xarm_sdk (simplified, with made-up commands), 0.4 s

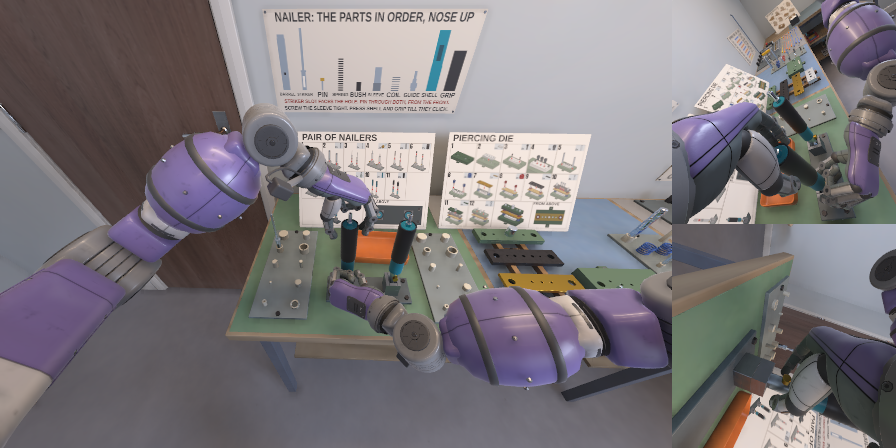R 488 42 855, 93 15 -34, -15 99 0, 18, tips 15 24 125, 15 70 125, 6 44 74, -10 40 66. L 492 44 994, 2 -4 -100, -40 92 -5, 46, tips 15 -17 125, 23 -77 125, 6 -77 125, -10 -40 66. Base. Head 10 42. Camera 176 14 1295, 73 13 -67, 17 -99 0
right.set_servo_cartesian([488.0, 42.5, 855.3, -180.0, 70.3, -171.1])
right.set_gripper_position(160)
right.move_thumb(14.9, 23.8, 124.6)
right.move_index(15.3, 70.0, 125.2)
right.move_middle(6.2, 43.6, 74.1)
right.move_ring(-10.0, 40.3, 65.7)
left.set_servo_cartesian([491.7, 44.0, 994.4, -177.1, 0.2, -156.5])
left.set_gripper_position(404)
left.move_thumb(14.7, -16.6, 124.5)
left.move_index(23.3, -77.5, 125.0)
left.move_middle(5.9, -77.0, 125.4)
left.move_ring(-9.9, -39.8, 66.2)
base.move(0.0, 0.0, 0.0)
head.move(9.9, 42.0)

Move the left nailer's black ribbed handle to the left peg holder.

right.set_gripper_position(70)
right.move_thumb(15.0, 32.3, 124.6)
right.move_index(15.4, 64.2, 125.2)
right.move_middle(6.1, 43.7, 73.6)
right.move_ring(-10.0, 40.3, 65.0)
left.set_servo_cartesian([492.0, 43.9, 994.6, -177.1, 0.2, -156.5])
left.set_gripper_position(286)
left.move_thumb(14.8, -24.5, 124.5)
left.move_index(23.3, -71.4, 125.0)
left.move_middle(5.8, -69.1, 125.4)
left.move_ring(-9.9, -39.7, 66.2)
